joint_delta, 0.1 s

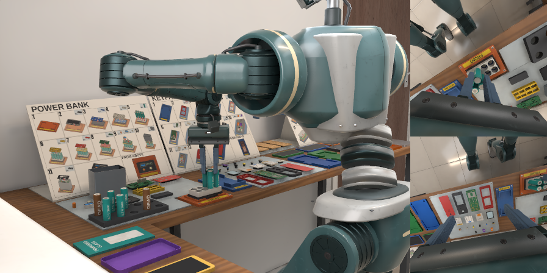R joints 90 44 -76 125 -82 102 -98, 347 -140 217, 0 0 -100, 0 100 0, 110. L joints 92 39 -105 125 83 -77 42, 339 117 84, 0 0 -100, 71 70 0, 22. Torso joints 347. Base. Camera -625 949 402, 75 -64 -17, -65 -76 -2

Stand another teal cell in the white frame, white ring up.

R500499500500500500501500 L519541512510524487456500 B500500500
